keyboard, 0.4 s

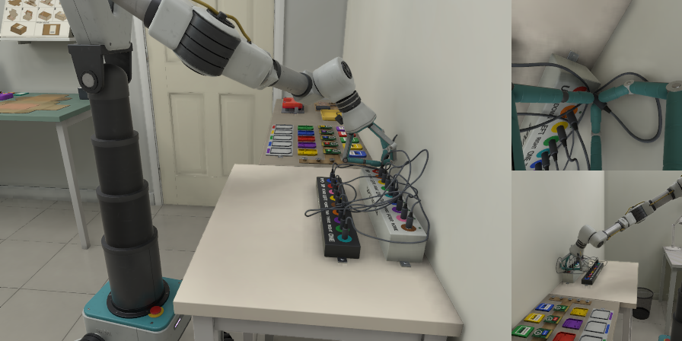R 354 363 897, 55 83 -7, 83 -55 -7, 8, tips 0 -11 165, 10 4 166, -9 4 166. Base. Camera 426, 0 38 93, 100 0 0

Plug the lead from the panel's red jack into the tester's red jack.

> d3 r2 w4 x8
